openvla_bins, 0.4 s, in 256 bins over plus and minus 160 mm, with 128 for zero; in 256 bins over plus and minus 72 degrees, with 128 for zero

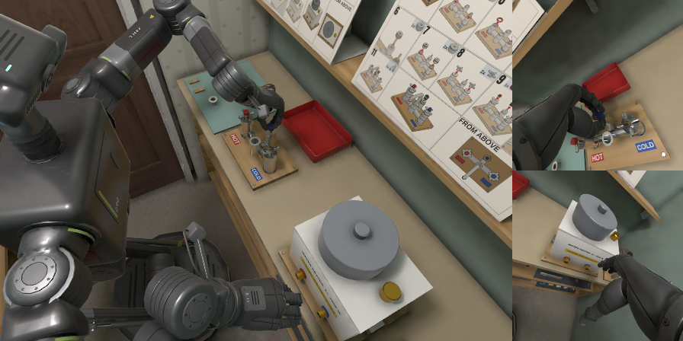R 8 247 556, 2 57 82, 99 -15 8, 96, tips 15 -12 123, 21 106 124, 4 106 125, -13 107 122, -28 104 102. L 41 -135 880, 2 57 82, -82 48 -31, 11, tips 16 -33 124, 24 -58 125, 6 -61 125, -10 -42 56, -22 -41 51. Base. Camera 834, -2 -57 -82

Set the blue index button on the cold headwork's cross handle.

128 128 128 128 128 128 255 128 128 128 128 128 128 128 128 128 128 128 128 128 128 128 129 163 132 128 128 128 0 128 128 128 128 128 128 128 128 128 128 128 128 128 128 128 128 128 128
